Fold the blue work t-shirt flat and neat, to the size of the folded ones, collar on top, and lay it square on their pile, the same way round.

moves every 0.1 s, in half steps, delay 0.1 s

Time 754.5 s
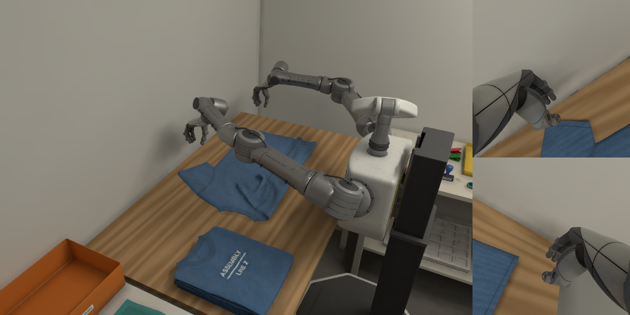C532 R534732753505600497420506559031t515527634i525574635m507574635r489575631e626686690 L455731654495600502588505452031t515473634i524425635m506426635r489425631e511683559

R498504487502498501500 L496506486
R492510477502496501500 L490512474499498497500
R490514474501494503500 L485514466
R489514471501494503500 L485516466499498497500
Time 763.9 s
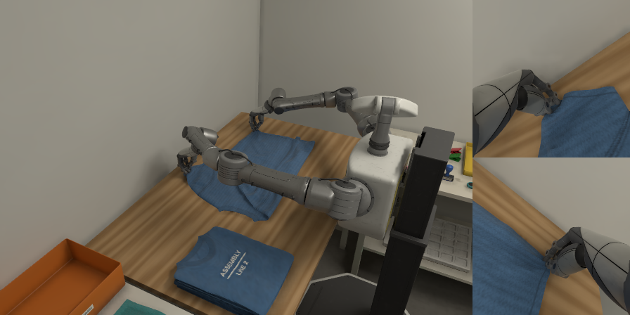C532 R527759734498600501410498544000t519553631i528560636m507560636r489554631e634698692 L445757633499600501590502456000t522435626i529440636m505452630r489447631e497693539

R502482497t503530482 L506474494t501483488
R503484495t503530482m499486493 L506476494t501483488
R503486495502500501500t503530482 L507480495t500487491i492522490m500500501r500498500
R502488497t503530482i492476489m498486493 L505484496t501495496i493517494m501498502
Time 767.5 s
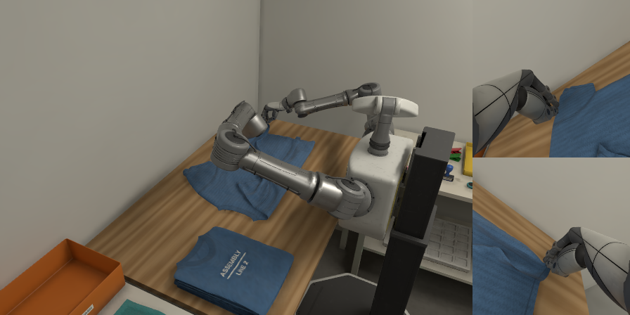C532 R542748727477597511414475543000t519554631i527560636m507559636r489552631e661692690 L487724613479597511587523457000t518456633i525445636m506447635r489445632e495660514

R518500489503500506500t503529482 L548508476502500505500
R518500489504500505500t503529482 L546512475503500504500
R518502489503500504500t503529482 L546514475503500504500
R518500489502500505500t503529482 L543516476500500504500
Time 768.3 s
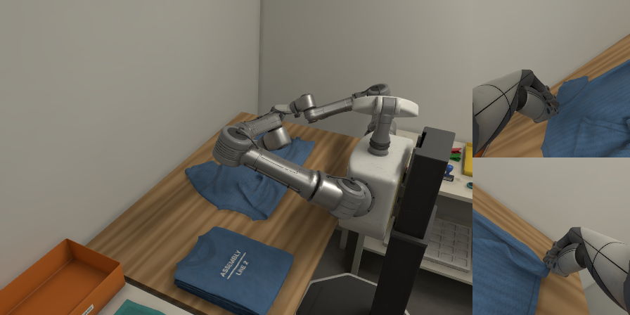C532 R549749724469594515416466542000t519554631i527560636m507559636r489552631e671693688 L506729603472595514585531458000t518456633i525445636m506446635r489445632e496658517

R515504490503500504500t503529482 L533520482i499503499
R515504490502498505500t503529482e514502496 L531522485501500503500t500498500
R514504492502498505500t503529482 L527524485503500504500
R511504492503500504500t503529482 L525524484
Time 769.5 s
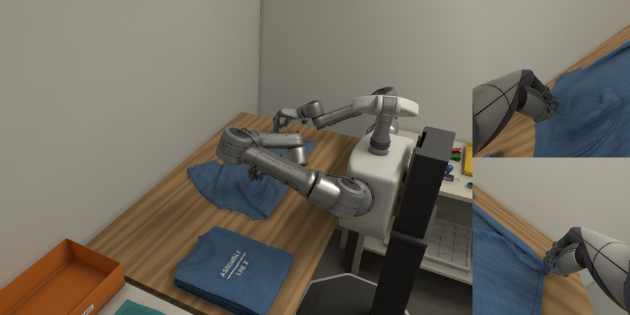C532 R555752721463591518418459541000t520555631i527559636m507559636r489552631e678696685 L520742596466593517583538458000t518455634i525445636m506446635r489445632e498665530

Rt503529482
Rt503529482
Rt503529482
Rt503529482 L500500500
Rt503529482
R502498497t503529482
Rt503529482
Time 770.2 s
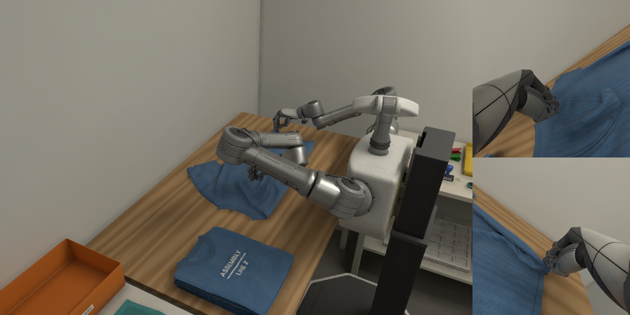C532 R555752721463591518418459541000t520555631i527559636m507559636r489552631e678696685 L520742596466593517583538458000t518455634i525445636m506446635r489445632e498665530

Rt503529482
Rt503529482
R498496499t503529482 L496496500t500499500r500499500
R495494502501500498500t503529482 L487492502499500497500t500501500i500499499m500497500r500497500
R492492502499500497500t503529482 L480490507t499503500i500494500m500495500r500495500
R489490503499500497500t503529482 L475490509500500496500t499507501i500489501m500491501r500492500
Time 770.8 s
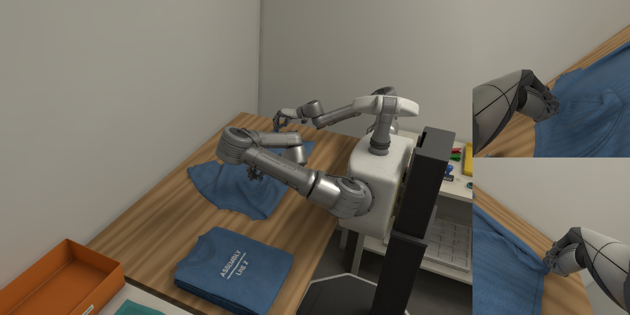C532 R554752721464592518418460541000t520555631i527559636m507559636r489552631e678695685 L518742597467593516583537458000t518456634i525445636m506446635r489444631e497665529

R486492504500500496500t503529482 L474490510498500495500t499503501i500496500m500496501r500497500
R485492506498500495500t503529482 L471488511498498495500t499504500i500497499m500495500r500496500
R485492506498500495500t503529482 L467488514498500495500i500500499
R485492506498500495500t503529482 L464490514498500495500t499505500i500495500m500494500r500494500
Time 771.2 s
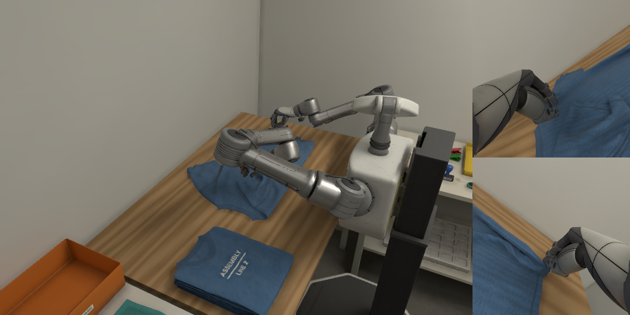C532 R551751722467593516417463541000t520555631i527559636m507559636r489552631e674694687 L513740600470594515585534458007t517461634i525438635m506438636r489438631e496664524

R483492506498500495500t503529482 L463490513498500495500t500502500i500498500m500498500r500498500
R481492505498502495500t503529482 L461488517498500495500t499504500i500496500m500496500r500496500
R483492506497502494500t503529482 L458488518497500494500
R482494508497500494500t503529482 L458490518497500494500t499506500i500494500m500494500r500494500
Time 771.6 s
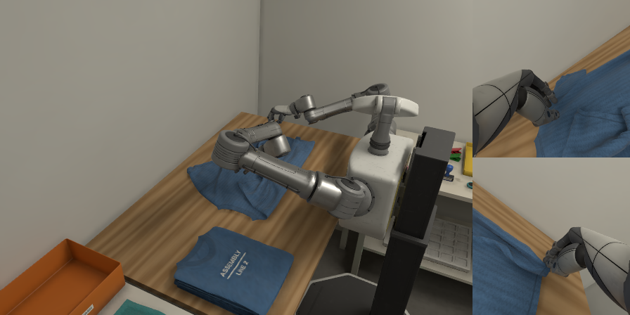C532 R548750724471594515416467542000t520555631i527559636m507559636r489552631e669693688 L504738604474596513586529458015t516465634i525434635m506434635r489433631e495663519

R479494509497500494500t503529482 L456492521498500495500t500502500i500498500m500498500r500498500
R479494509498500492500t503529482 L454494520499500493500t499505500i500495500m500496500r500496500
R479496509498500492500t503529482 L452496521498500492500t499506500i500494500m500494500r500494500
R478496506497500494500t503529482 L450496520497500494500t499509500i500491500m500491500r500491500
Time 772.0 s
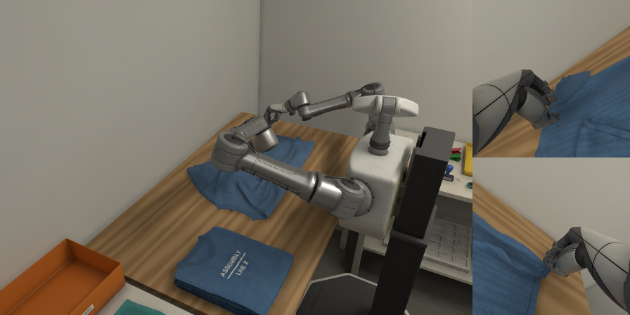C532 R544749727476596512414473543000t520555631i527559636m507559636r489552631e663692690 L495737609479597510587523457024t515469634i525429635m506429635r489429631e494664517

R480498507497500494500t503529482 L452498521498500495500
R479498509498500492500t503529482 L453498522498500495500
R479500509498500492500t503529482e460500505 L452500521498500492500
R480502507498500492500t503529482e459498504 L451502523498500492500
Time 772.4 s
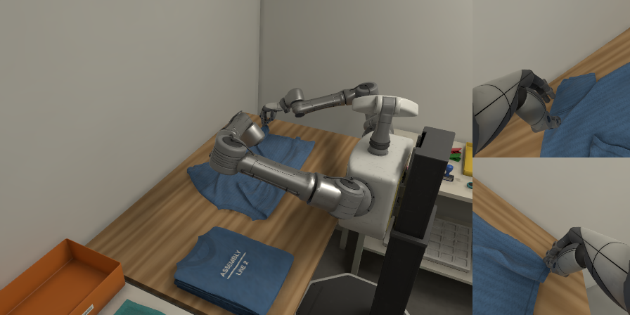C532 R539749729481598509412479544000t520555631i527559636m507559636r489552631e656692691 L484737614484598507588517457041t514478634i525421635m506420635r489420631e493667517

R480502507498500492500t503529482 L452504521498500495500
R480504507498500492500t503529482 L453504522498502495500
R482506508497502494500t503529482 L453502522498500495500
R483508506497502494500t503529482 L456504521498500495500
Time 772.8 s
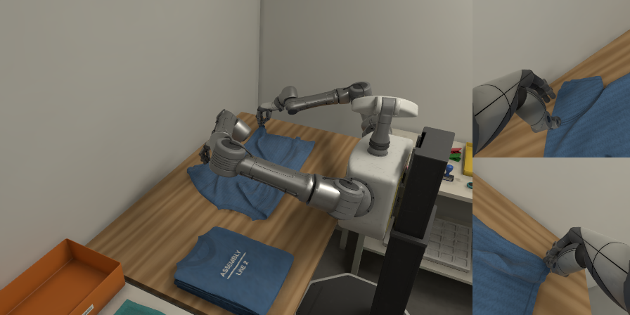C532 R534751731488599507411486544000t520555631i527559636m507559636r489552631e648692692 L473738619490599505589511456042t514478634i525420635m506420635r489420631e493671520

R483508506498500492500t503529482 L460506519498500495500
R483506506498500492500t503529482 L458506518498500495500
R484506505497500494500t503529482 L461506517
R486508504498500495500t503528482 L464508514499500497500
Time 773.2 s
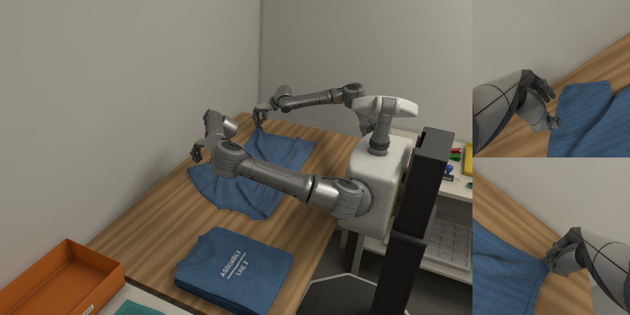C532 R531753733493600504411492545000t520555631i527559636m507559636r489552631e641693692 L464739624495600502590505456042t514478634i525420635m506420635r489420631e493675525

R486508504498500495500t503528482 L469508515497500496500
R489506503498500495500t503528483 L469508515499500497500
R490506501497500496500t503529483 L472506514499500497500
R492504502497500496500t503529483 L476506510499500497500
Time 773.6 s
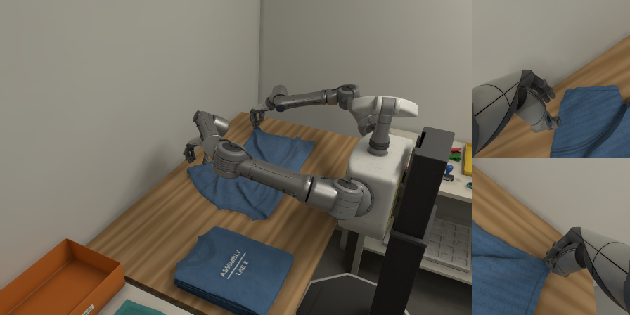C532 R528756734498600502411497545000t520555631i527559636m507559636r489552631e635695692 L456742628498600501590502456042t514478634i525420635m506420635r489420631e494679530

R493502501t503528482 L484504507501500498500
R497500498501500498500t503529482
Rt503529482m499485492r500499500
Rt503529482 L502496497
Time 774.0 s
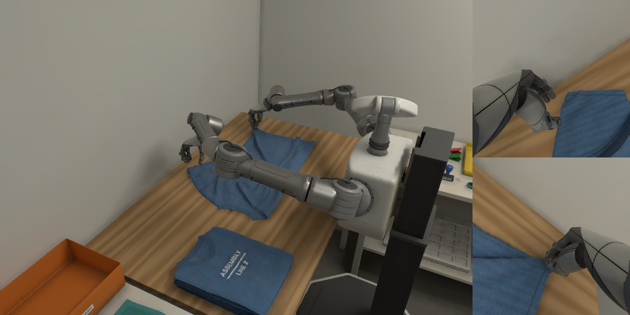C532 R526757735500600500411500545000t520555631i527559636m507559636r489552631e632695692 L452743630500600500590500456042t514478634i525420635m506420635r489420631e495682533

R501496498t503529482
Rt503529482
Rt503529482
Rt503529482
Rt503529482 L502502501
Rt503529482 L501512510
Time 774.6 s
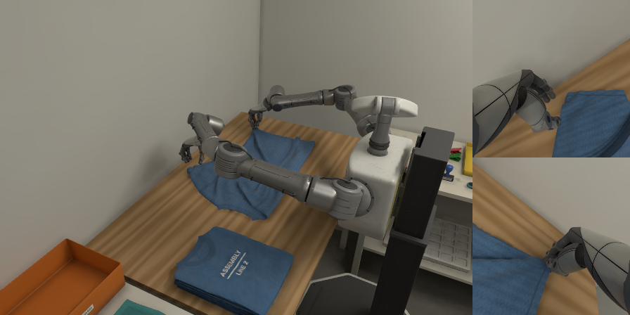C532 R526757735500600501411500545000t520555631i527559636m508559636r489551631e632695692 L453743630500600500590500456042t514478634i525420635m506420635r489420631e495682533

Rt503529482 L499520518
Rt503529482 L499524522
Rt503529482 L501526523
Rt503529482 L500528521
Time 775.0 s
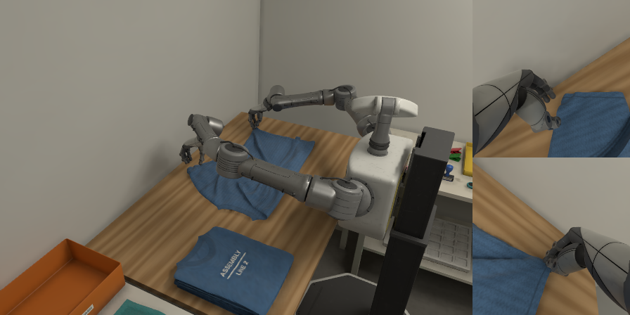C532 R526757735500600501411500545000t520555631i527559636m508559636r489551631e632695692 L452747634500600500590500456042t514478634i525420635m506420635r489420631e497685538

Rt503529482 L501530519500500500500
Rt503529482 L500530516
Rt503529482 L500528512
Rt503529482 L502526505
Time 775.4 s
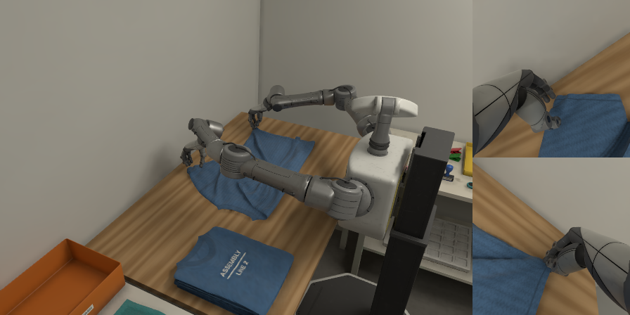C532 R526757735500600501411499545000t520555631i527559636m508559636r489551631e632695692 L452754639500600500590499456042t514478634i525420635m506420635r489420631e500690544

Rt503529482 L501524503
Rt503529482 L502522501
Rt503529482 L502518501
Rt503529482 L503512499
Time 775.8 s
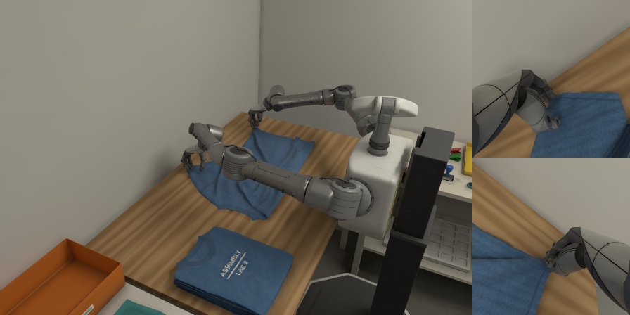C532 R526757735500600501411499545000t520555631i527559636m508559636r489551631e632695692 L452760641500600500590500456042t514478634i525420635m506420635r489420631e501694547

Rt503529482 L502506497
Rt503529482 L502502497
Rt503529482
Rt503529482
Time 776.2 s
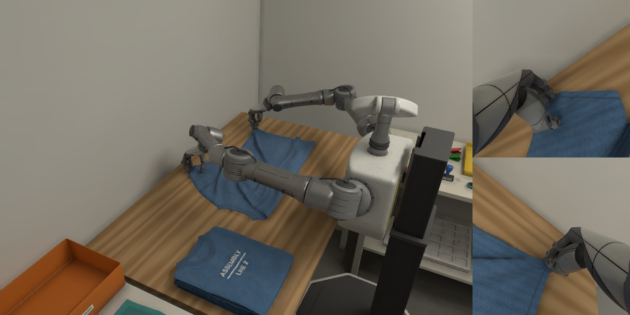C532 R526757735500600501411499545000t520555631i527559636m508559636r489551631e632695692 L452762641500600500590500456042t514478634i525420635m506420635r489420631e501695547

Rt503529482
Rt503529482
Rt503529482
Rt503529482 L503496495
Rt503529482
Rt503529482
Rt503529482
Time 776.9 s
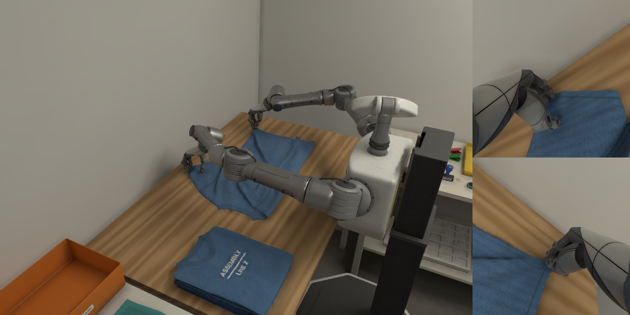C532 R526757735500600501411499545000t520555631i527559636m508559636r489551631e632695692 L452762641500600500590500456042t514478634i525420635m506420635r489420631e501695547

Rt503529482
Rt503529482
Rt503529482 L502502497
Rt503529482 L502504497
Rt503529482 L502506497
Rt503529482 L502506497
Rt503529482 L502506497
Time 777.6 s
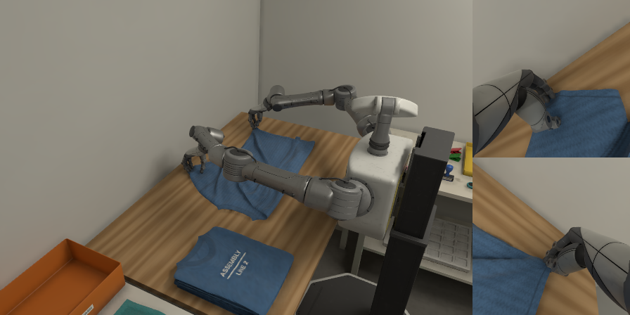C532 R526757735500600501411499545000t520555631i527559636m508559636r489551631e632695692 L452763641500600500590500456042t514478634i525420635m506420635r489420631e501695547

Rt503529482 L502506497
Rt503529482 L502508497
Rt503529482 L502506497t500499500i500501500m500501500r500502500
Rt503529482 Lt500496499r500504500
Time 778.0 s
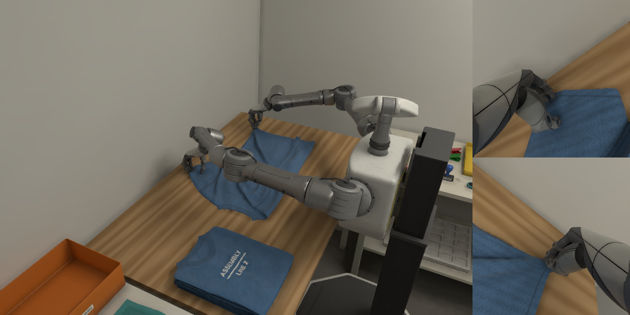C532 R526757735500600501411499545000t520555631i527559636m508559636r489551631e632695692 L452763641500600500590500456041t514478634i525420635m506420635r489420631e501696547

Rt503529482 Lt501488498i499505499m500503499r500505500
Rt503529482 L503506495t501482496i499509498m500504499
Rt503529482 L506504494t501483496m500504499
Rt503529482 Lt500489497i500507499m500504499r500502500
